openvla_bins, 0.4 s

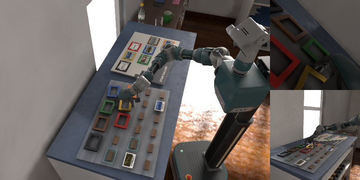R -63 95 1400, 0 65 76, -100 -7 6, 80, tips 15 -2 125, 24 94 126, 6 93 125, -10 40 66, -22 39 60. Base. Camera 1144, 1 -66 -75

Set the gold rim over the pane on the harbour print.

128 130 130 128 128 128 186 128 129 128 128 124 128 128 125 128 128 128 128 128 128 128 128 128 128
